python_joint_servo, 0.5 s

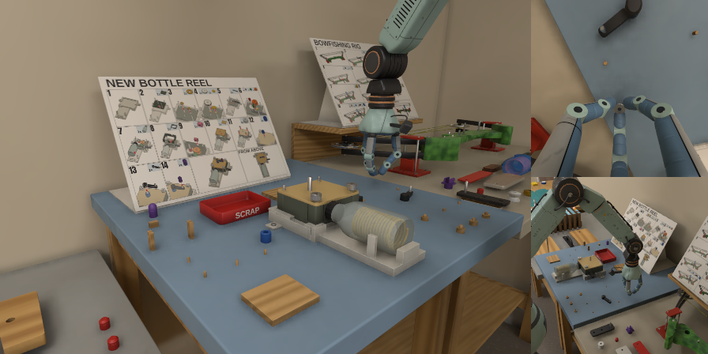R joints 12 28 106 2 39 -56, 464 -99 40, 1 0 -100, 74 68 1, 13, tips 0 -14 147, 13 8 146, -12 7 147. Torso joints 283. Base. Camera -22 610 243, 77 -58 -26, -60 -80 -1
arm.servo_j([0.204, 0.481, 1.845, 0.041, 0.678, -0.977])
arm.gripper.move(0.013)
arm.move_thumb(0.000, -0.014, 0.147)
arm.move_index(0.013, 0.008, 0.146)
arm.move_middle(-0.012, 0.007, 0.147)
torso.move(0.283)
base.move(0.000, 0.000, 0.000)

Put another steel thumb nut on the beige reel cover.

arm.servo_j([0.048, 0.374, 1.904, 0.015, 0.729, -1.610])
arm.gripper.move(0.000)
arm.move_thumb(0.000, -0.009, 0.145)
arm.move_index(0.008, 0.004, 0.144)
arm.move_middle(-0.006, 0.004, 0.144)
